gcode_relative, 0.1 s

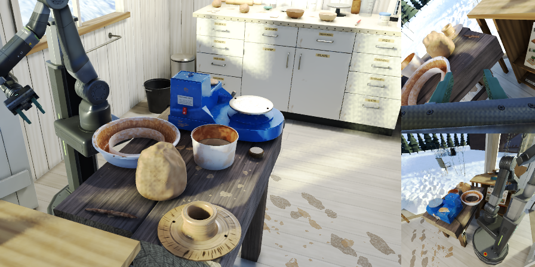R 234 -340 174, 93 4 -36, -13 -88 -45, 50. Base. Camera 1582 -834 801, -62 63 -47, 70 71 1

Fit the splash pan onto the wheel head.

G91 G1 X22.3 Y12.2 Z-0.2 A2.3 B2.4 C3.0 S50.0
